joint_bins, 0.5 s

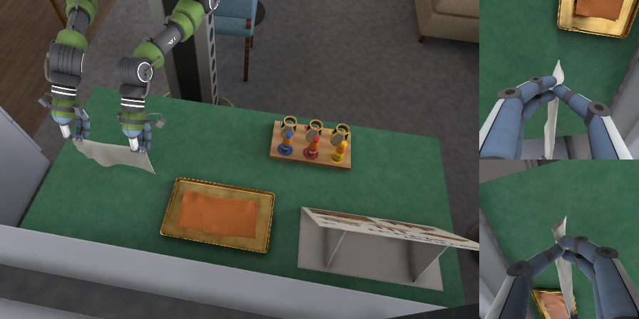R joints -17 12 81 -21 -46 -152, 628 -93 159, 18 -1 -98, -98 5 -18, 0, tips 0 -2 144, 12 10 146, -12 11 146. L joints -15 11 81 -20 -46 -154, 628 107 159, 17 1 -99, 98 5 17, 0, tips 0 0 143, 12 -12 145, -12 -12 146. Torso joints 828. Base. Camera 1073 477 979, -50 -8 -86, -20 98 2

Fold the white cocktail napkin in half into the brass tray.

127 151 94 115 145 141 1 128 128 128 128 128 128 128 128 128 136 147 100 129 147 125 0 128 128 128 128 128 128 128 128 128 128 128 128 128
